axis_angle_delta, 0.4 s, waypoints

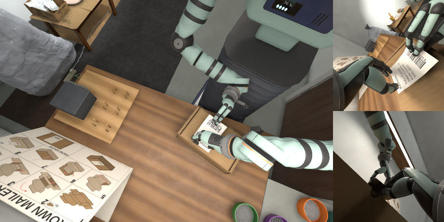R 405 -23 93, 93 -6 -36, 36 -3 93, 0, tips 13 35 104, 17 43 106, 3 45 104. L 496 -20 95, 11 1 -99, -8 100 0, 29, tips 13 -19 104, 18 -60 105, 3 -61 105. Base. Camera 633 -72 662, -27 -20 -94, -56 83 -2

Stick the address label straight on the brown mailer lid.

right position: 0.1 0.1 0.1; rotation: -0.77 -0.51 0.39 0.1; thumb: 0.3 0.9 -0.3; index: 0.0 -0.4 -0.1; middle: 0.0 -0.2 -0.1
left position: -1.1 -0.6 -1.9; rotation: -0.56 -0.78 0.26 0.4; thumb: 0.0 0.0 0.0; index: 0.0 0.0 0.0; middle: 0.0 0.0 0.0
base: 0.0 0.0 0.0
